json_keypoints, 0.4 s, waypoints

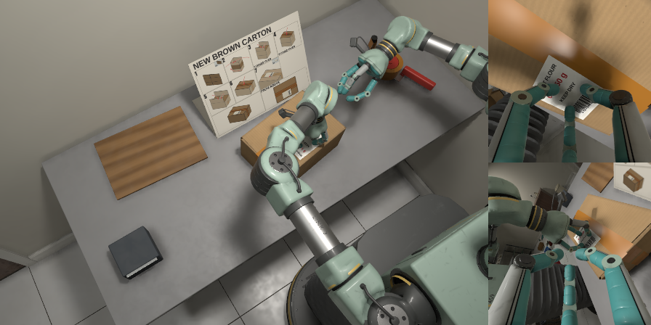R 572 -150 275, -16 89 -42, 7 -41 -91, 23, tips 0 -19 146, 16 10 147, -17 10 147. L 547 -10 150, 0 0 -100, 94 -34 0, 38, tips 0 27 147, 23 -13 147, -24 -13 146. Base. Camera 170 452 1252, 34 -21 -92, -52 -85 0
{"right": {"points": [591.0, -257.5, 325.4, 570.6, -141.4, 294.3, 573.7, -159.0, 255.7], "thumb": [0.0, -19.2, 146.3], "index": [16.5, 9.7, 146.6], "middle": [-16.7, 10.1, 146.7]}, "left": {"points": [547.2, -10.3, 270.0, 574.3, -19.8, 150.0, 520.1, -0.3, 150.0], "thumb": [0.0, 26.9, 146.7], "index": [23.0, -13.3, 146.7], "middle": [-23.5, -13.1, 146.5]}, "base": [0.0, 0.0, 0.000]}

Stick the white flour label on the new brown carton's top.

{"right": {"points": [590.5, -257.0, 325.8, 570.1, -140.9, 295.0, 573.3, -158.3, 256.5], "thumb": [0.0, -19.3, 146.3], "index": [16.8, 10.3, 146.6], "middle": [-16.5, 9.9, 146.5]}, "left": {"points": [548.0, -19.5, 275.0, 575.1, -29.1, 155.0, 521.2, -9.7, 155.0], "thumb": [0.0, 27.0, 146.8], "index": [23.2, -13.2, 146.9], "middle": [-22.5, -13.1, 146.4]}, "base": [0.0, -0.1, 0.000]}
